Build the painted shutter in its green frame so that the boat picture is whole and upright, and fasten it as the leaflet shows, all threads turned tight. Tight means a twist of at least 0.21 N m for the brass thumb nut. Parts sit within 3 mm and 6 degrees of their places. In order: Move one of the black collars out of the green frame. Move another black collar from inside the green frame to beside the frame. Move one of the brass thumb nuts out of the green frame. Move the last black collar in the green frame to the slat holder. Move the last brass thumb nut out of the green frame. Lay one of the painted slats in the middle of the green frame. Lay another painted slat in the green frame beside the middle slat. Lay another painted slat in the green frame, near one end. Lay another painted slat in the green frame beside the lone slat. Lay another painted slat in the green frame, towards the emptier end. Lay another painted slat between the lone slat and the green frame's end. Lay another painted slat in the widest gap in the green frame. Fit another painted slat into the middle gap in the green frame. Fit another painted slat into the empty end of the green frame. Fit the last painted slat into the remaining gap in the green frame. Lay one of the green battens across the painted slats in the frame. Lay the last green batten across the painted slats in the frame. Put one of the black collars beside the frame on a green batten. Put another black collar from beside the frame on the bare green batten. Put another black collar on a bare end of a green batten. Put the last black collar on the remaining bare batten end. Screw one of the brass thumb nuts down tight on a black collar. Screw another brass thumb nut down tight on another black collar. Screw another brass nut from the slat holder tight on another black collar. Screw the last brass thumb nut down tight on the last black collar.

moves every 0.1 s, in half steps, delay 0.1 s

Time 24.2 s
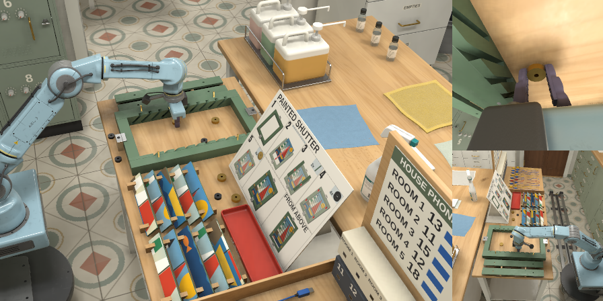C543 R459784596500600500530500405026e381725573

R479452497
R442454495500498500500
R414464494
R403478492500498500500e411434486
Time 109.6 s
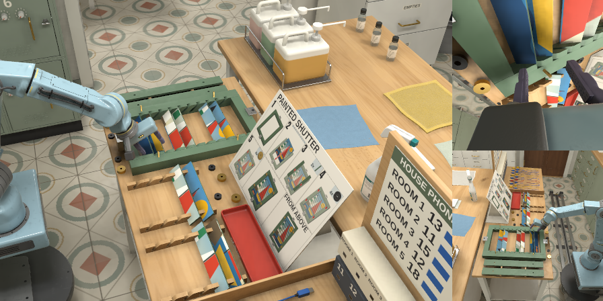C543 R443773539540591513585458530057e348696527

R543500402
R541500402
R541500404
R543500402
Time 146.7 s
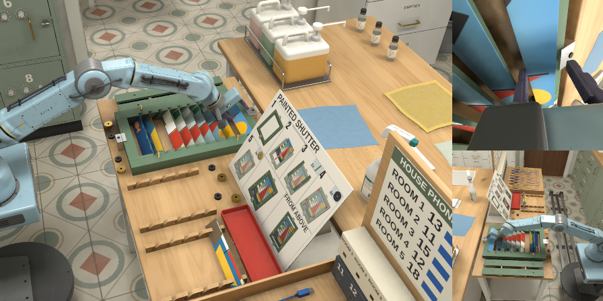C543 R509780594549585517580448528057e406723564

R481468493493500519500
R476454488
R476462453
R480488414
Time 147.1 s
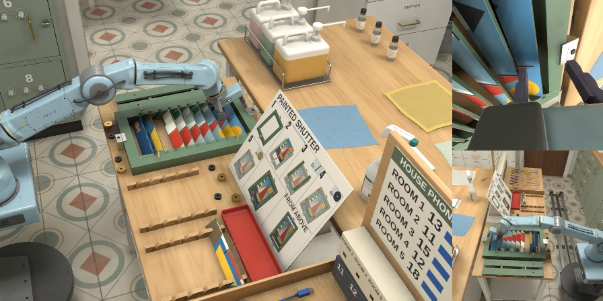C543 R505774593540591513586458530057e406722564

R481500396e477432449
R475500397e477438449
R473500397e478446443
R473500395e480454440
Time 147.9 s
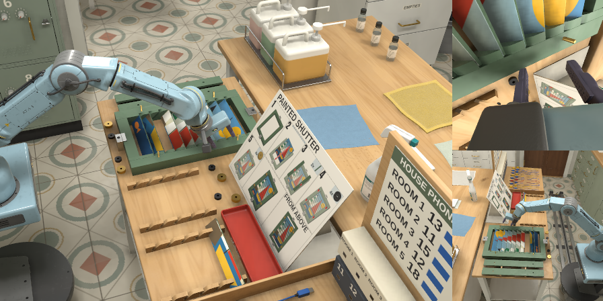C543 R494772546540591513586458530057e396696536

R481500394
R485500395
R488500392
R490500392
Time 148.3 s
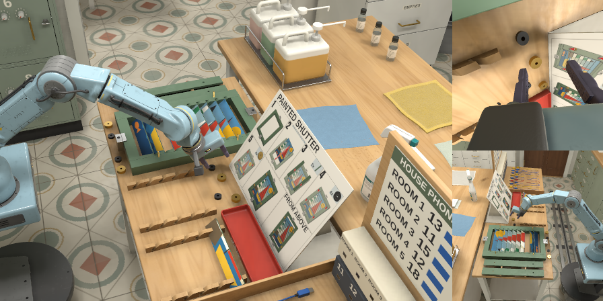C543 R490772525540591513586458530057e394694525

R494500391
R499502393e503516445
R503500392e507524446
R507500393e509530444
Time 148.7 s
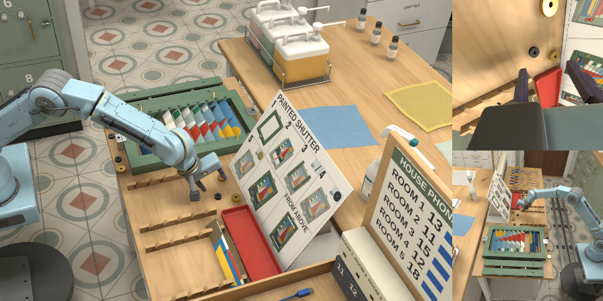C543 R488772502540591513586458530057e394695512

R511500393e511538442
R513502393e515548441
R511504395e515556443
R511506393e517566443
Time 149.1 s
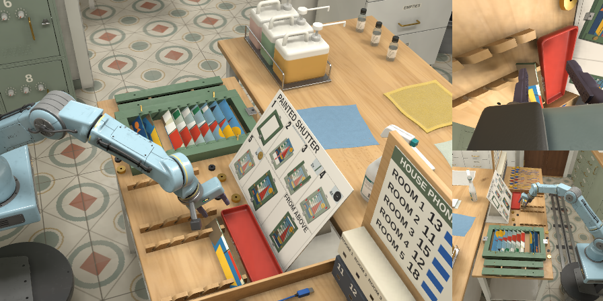C543 R491772475539591513586458530057e397707496

R510514399
R507526408
R501530435
R499526460
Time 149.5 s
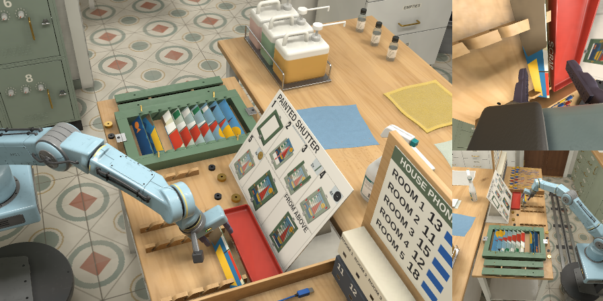C543 R492776454539591513586459530057e401723485

R499514484
hold
hold
hold
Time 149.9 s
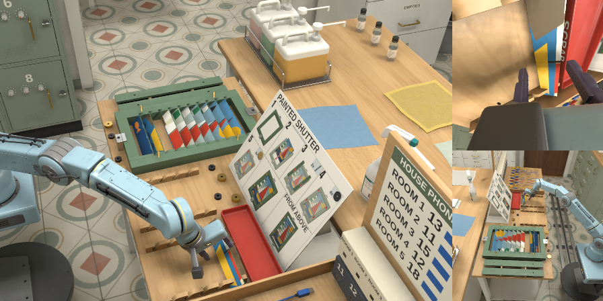C543 R492779450539591513586458530057e401725484

hold
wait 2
R511510502
R521518505
R519522507502500500500
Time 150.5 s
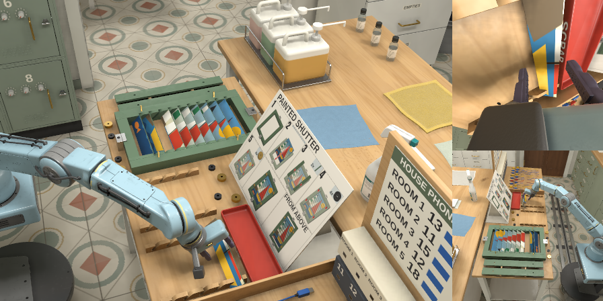C543 R494780451540591513586458530057e402727484

R513514504
R508508501
R507504503
R507500503
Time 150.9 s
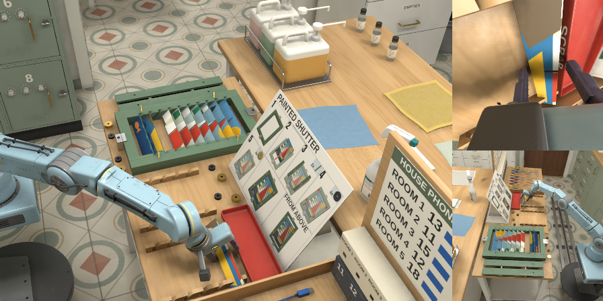C543 R496783452540591514586458530057e404734484

R511500502500500498500
R513500504504500489500
R513498506507500479500
R513498504508500476500
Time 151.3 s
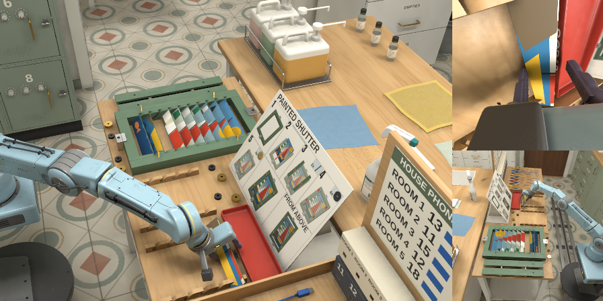C543 R499783453547587516582450529057e403732483

R511496506507500479500
R507498503504500487500
R502498502
hold
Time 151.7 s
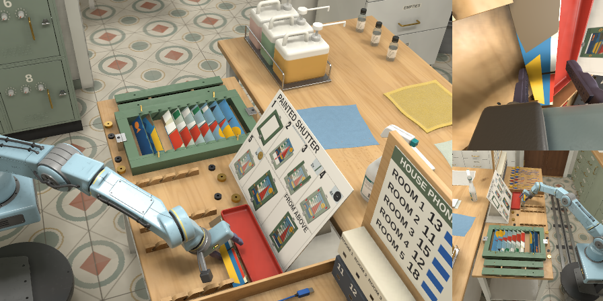C543 R501783453555581519577441527057e400728481

hold
hold
R500500500500500500460
R500500500500500500460
R500500500500500500460
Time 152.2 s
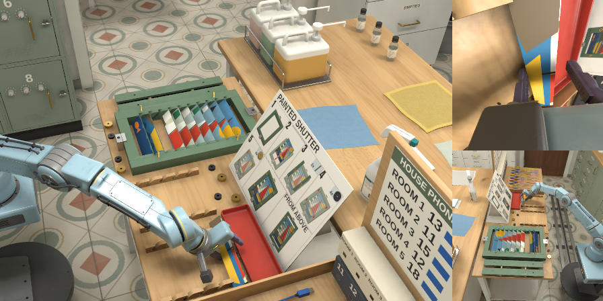C543 R501783453555581519577441527052e400728481

R500500500500500500460
R500500500500500500490
R500500500500500500490
R504496501500500498490
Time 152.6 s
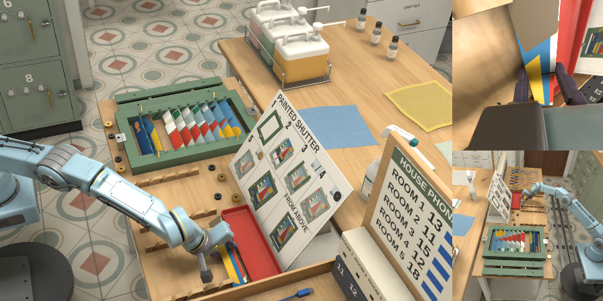C543 R501783453555581519576441527039e400728481

R515486506
R524474508501500496500
R524460508503500493500
R512458512503500493500
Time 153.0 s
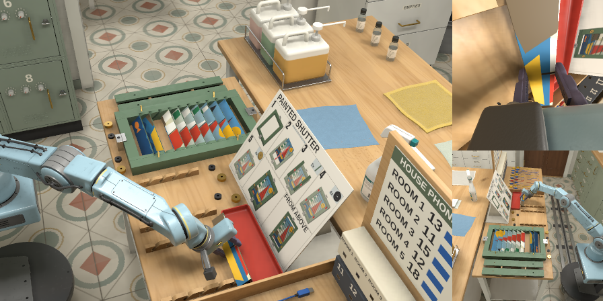C543 R504780454557580519575440527039e402731482

R497470531
R485482545
R480486552
R475486559
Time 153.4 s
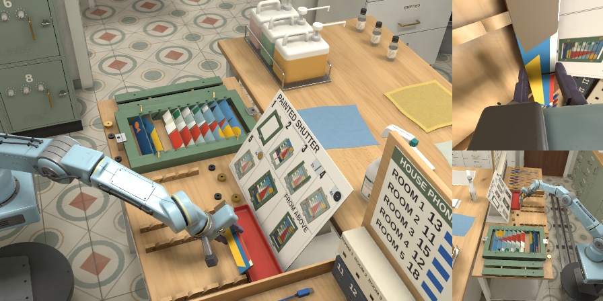C543 R504773461559578520573437526039e400722484

R470480576502500500500
R464476591
R463476595
R462474600500502500500
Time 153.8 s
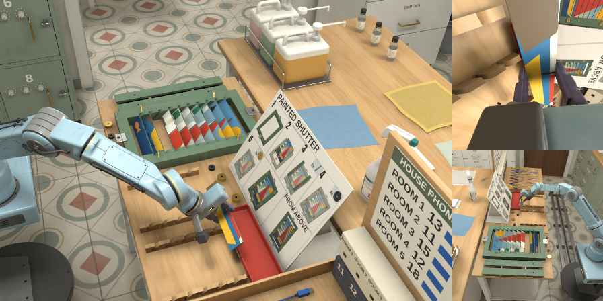C543 R496768479560577521573437525039e391700493

R461476598
R462476600
R462476601502500502500
R462474600
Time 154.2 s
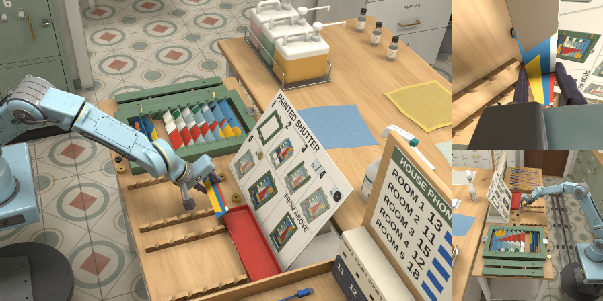C543 R488763501560577520573437524039e383687504

R463474595
R463476595
R463476597502502500500
R463476597
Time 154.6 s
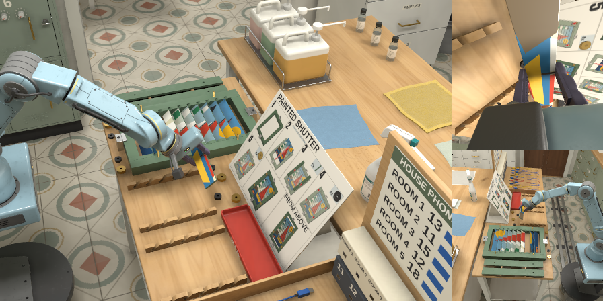C543 R480757523560577521574437523039e376678516

R462476600
R461476598
R463476595
R464474599502502502500
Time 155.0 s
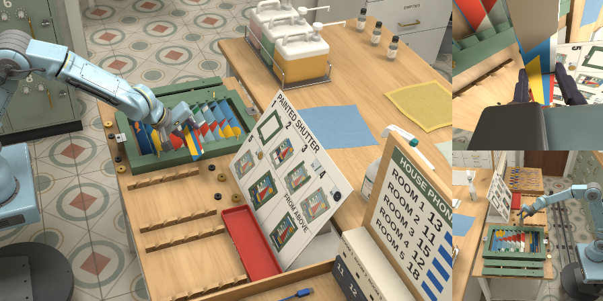C543 R472752542560577521574436522039e370673526

R463474597
R461474598
R462478591
R471480580
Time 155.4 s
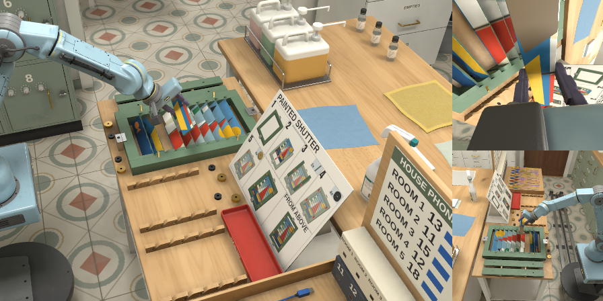C543 R463746566560577521574436521039e360669542

R479484558e478494540
R487492534
R494498515
hold
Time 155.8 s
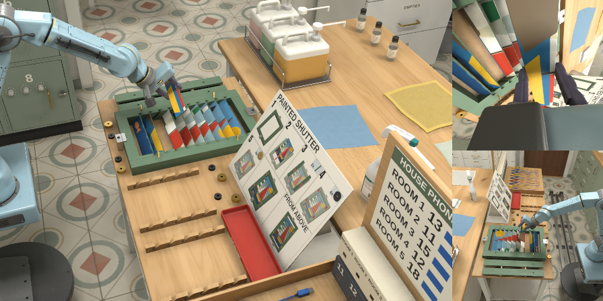C543 R459743578560577521574436521039e357668548

hold
hold
R500502500
R500510500e498512500
R500526500e498528500
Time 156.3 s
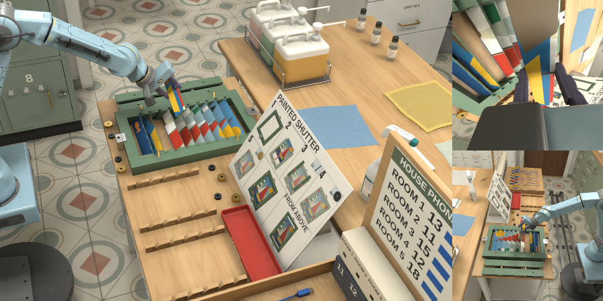C543 R459744577560577521574436521039e357669548

R500540500e498538500
R500550500e502542500
R500550500e504542499
R500544500e500540500
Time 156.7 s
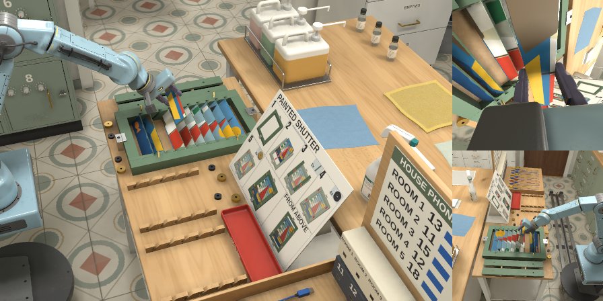C543 R459753577560577521574437521039e357678548

R500540500e500540500
R500538500e498540500
R500538500e498540500
R498538500e498540500
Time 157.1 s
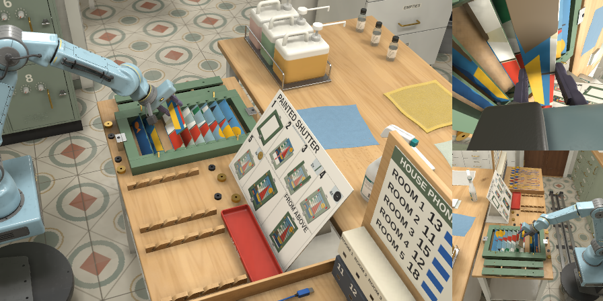C543 R459763577560577521574437521039e357687548

R500540500e500540500
R500534500e498538498
R500522500e494532499
hold
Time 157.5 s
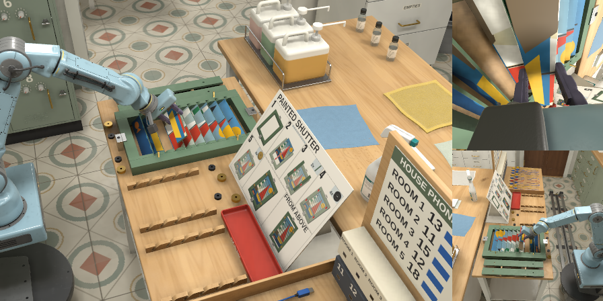C543 R459770577560577521574437521039e357695548

hold
hold
hold
hold
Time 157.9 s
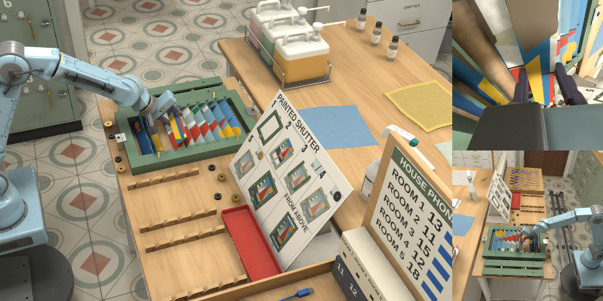C543 R459771577560577521574436521039e357695548

R500512500
R500520500500502500500
R502518500
R500510500
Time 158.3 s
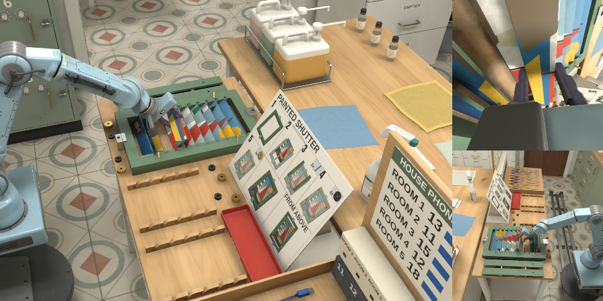C543 R459773577560577521574437521039e358696548

R500506500
hold
hold
hold
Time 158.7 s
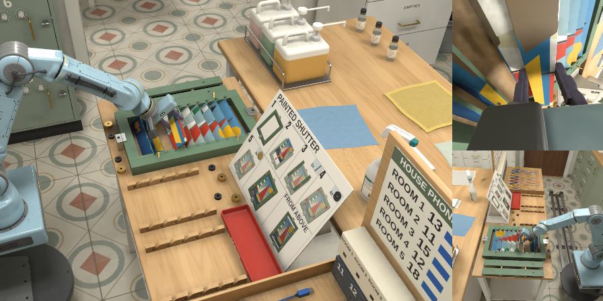C543 R459774578560577521574437521039e358696548

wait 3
R498506498500498498500
R495510495497496496500
R495510493498496498500
R495508493
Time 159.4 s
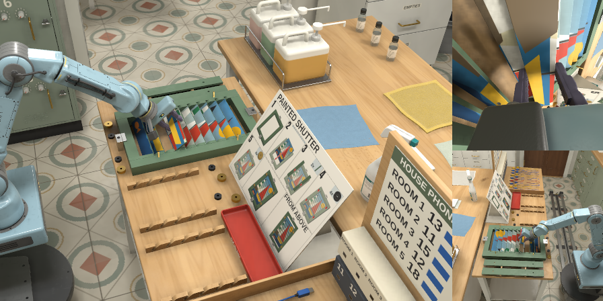C543 R458776577561576521573436523039e358696548

R495508493
R491508495500498500500
R489510496498496498500
R487512496496494499500
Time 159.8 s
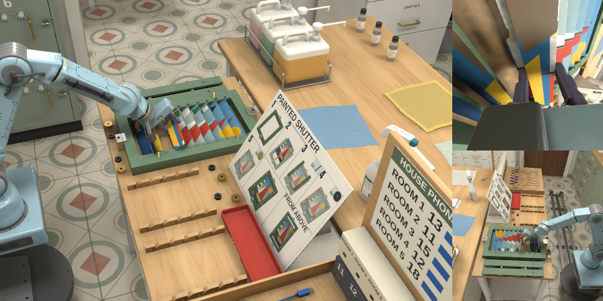C543 R456777575561576521573435524039e358695546

R487512496
R488512498498498498500
R492508499
hold
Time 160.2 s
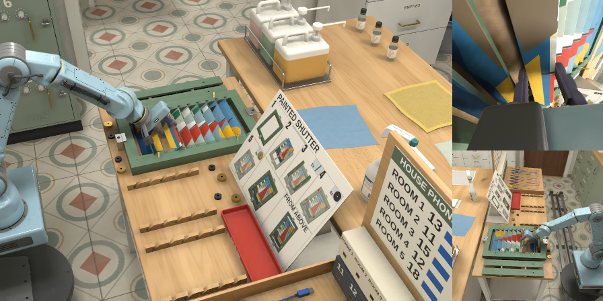C543 R453780575561576522571435527039e357695545

hold
R500500500498500500511
hold
hold
hold
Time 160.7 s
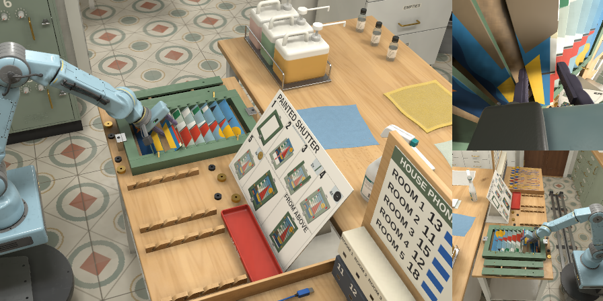C543 R453780575561577521571436528050e357695545

R500500500500500502500
R498502498496500515500
R495500497492502528500
R493498497489502532500
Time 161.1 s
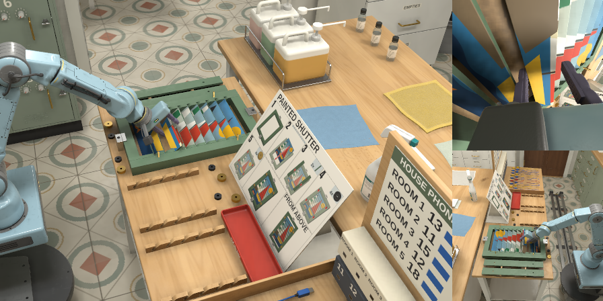C543 R453780575555581519576442529050e358696547

R489492496490502528500
R485476496495502517500
R483462493
R485464494
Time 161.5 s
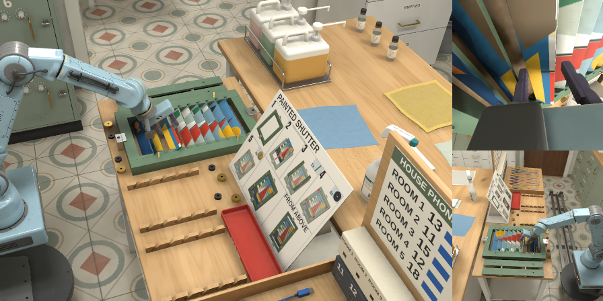C543 R450776574541590514585457530050e356695548

R489476498
hold
hold
hold
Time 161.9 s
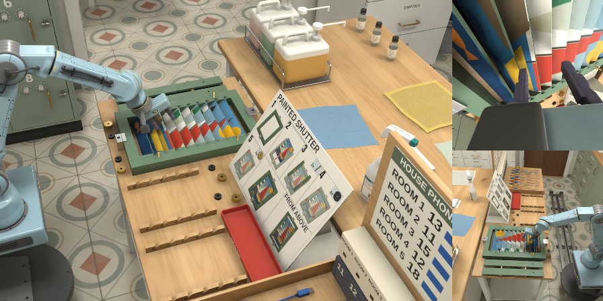C543 R449772573541590514585457530050e354694547

hold
R500494498
R500482500e499484504
R500470500e501470506
R500464500e503462504
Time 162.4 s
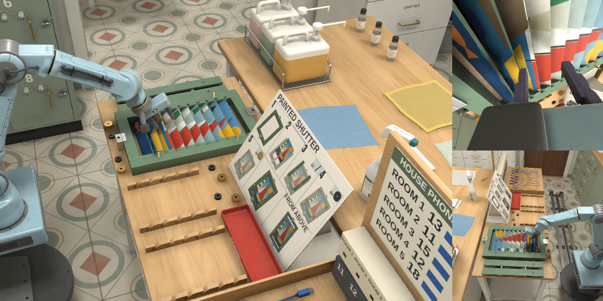C543 R449769573541590514585457530050e354691548

R500456500e500460500
R500448500e498458498
R500454500e498460500
R500460500e500462500
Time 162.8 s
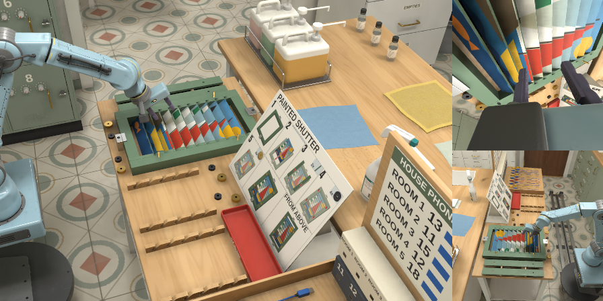C543 R449759573541590514585457530050e353682547

R500464500e502462500
R500462500e502460500
R500460500e502460500
R500458500e500460500
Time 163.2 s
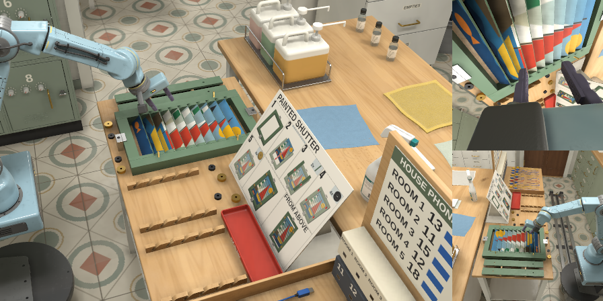C543 R449750573541590514585457530050e354673547

R500460500e500460502
R498462500e502460502
R500462500e502460500
R500462500e502462500
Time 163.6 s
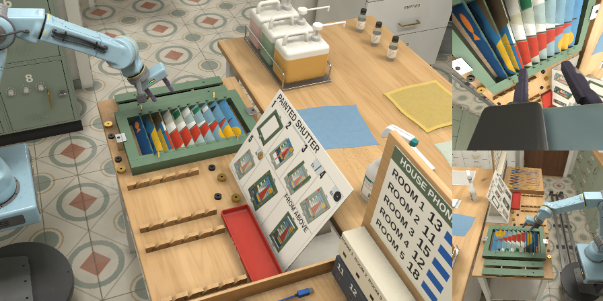C543 R449742573541590514585457530050e353666547

R500462500e500462500
R500460500e500460500
R500460500e502460502
R500462500e502460502
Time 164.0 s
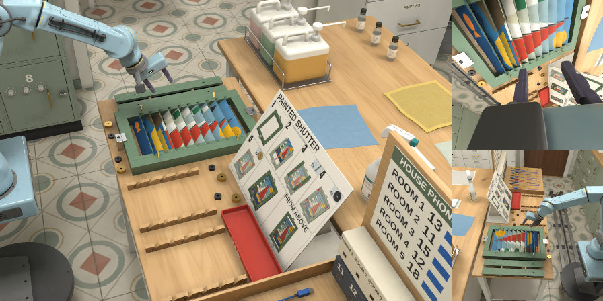C543 R449732573541590514585457530050e354655547

R500466500e502462502
R500474500e504464501
R500488500e504478501
R500496500e502494500
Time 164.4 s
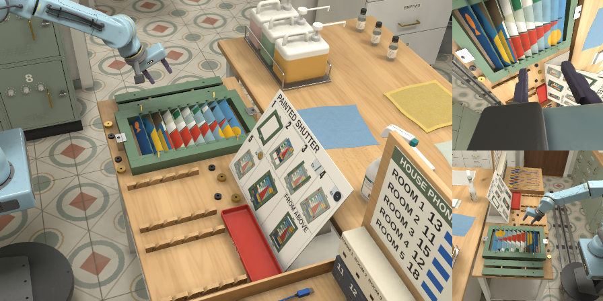C543 R449726573541590514585457530050e354649548

hold
hold
hold
hold
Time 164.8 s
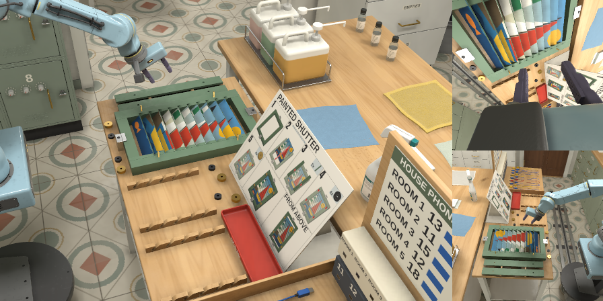C543 R449726573541590514585457530050e354648548

R491514522501516506503
R480530542504530510500
R478538552504536510500
R478536548504536510500
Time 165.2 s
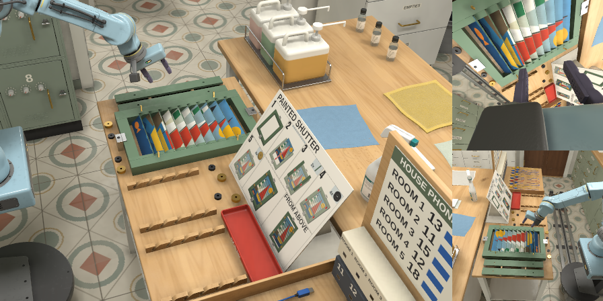C543 R446730579538592510590461517053e354649551

R478536550506536511500
R478538550506536511500
R478536550504536510500
R478536552504536510500
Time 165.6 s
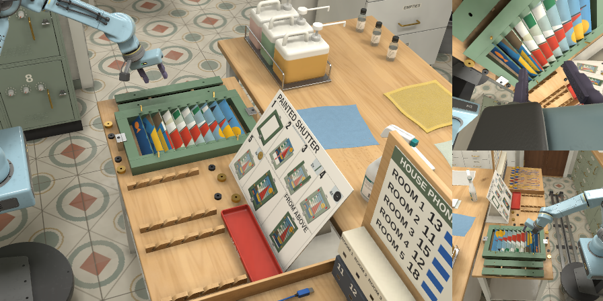C543 R440739591532595503594469486053e356653565

R478536550504534512500
R478536548506534511500
R476536553506536509500
R476536553504536510500e499528553
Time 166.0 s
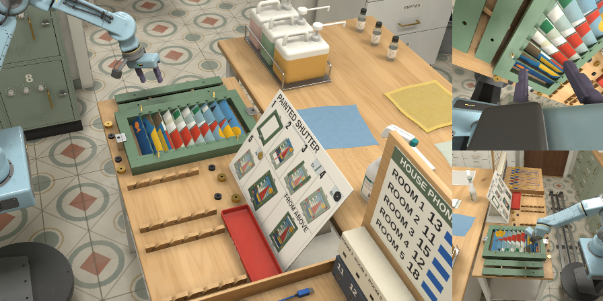C543 R436746601525597499590476463053e356657572

R478534550504534512500e501530553
R478536550506534511500
R478536550506536509500
R478536550504536512500
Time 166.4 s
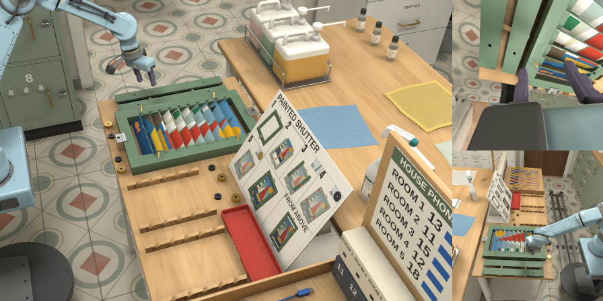C543 R430756614516599497575486436053e357665586

R478534552504534512500
R478536552506536509500
R476536553506536509500
R476534551506534511500
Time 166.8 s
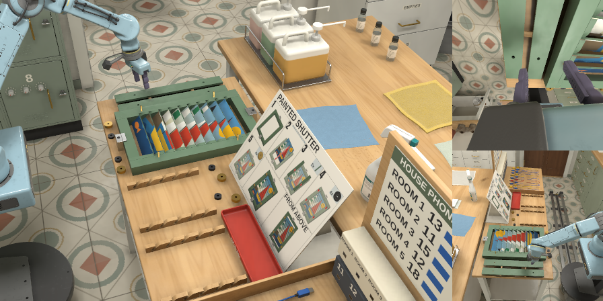C543 R425763625508600497556493417053e357673594

R478534550506532511500
R479532548504532510500
R485524535503524506500
R491514522503514504500
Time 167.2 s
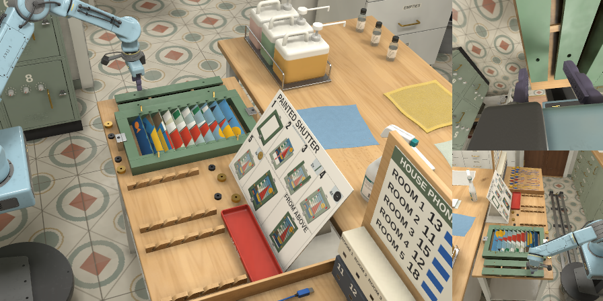C543 R421770635501600499537499407053e358678600

R495506509
R498502502500502502500
R500500500
hold
